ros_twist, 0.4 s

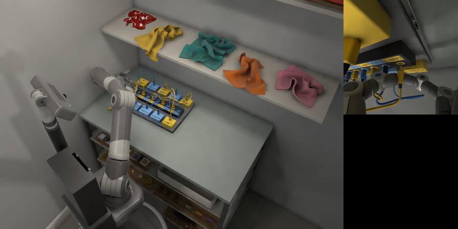R 580 510 66, 75 -20 -63, 29 96 4, 6, tips 0 -16 157, 30 125 157, 0 13 159, -30 122 159. Base. Camera -233 -691 1381, 46 48 -74, 73 -69 0

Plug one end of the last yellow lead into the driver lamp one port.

twist: {linear: {x: 0.000, y: -0.001, z: -0.008}, angular: {x: 0.00, y: 0.00, z: 0.00}}
gripper: {position: 0.000}
thumb: {thumb_x: 0.000, thumb_y: 0.000, thumb_z: 0.000}
index: {index_x: 0.000, index_y: 0.000, index_z: 0.000}
middle: {middle_x: 0.000, middle_y: 0.000, middle_z: 0.000}
ring: {ring_x: 0.000, ring_y: 0.000, ring_z: 0.000}
cmd_vel: {linear: {x: 0.000, y: 0.000}, angular: {z: 0.000}}
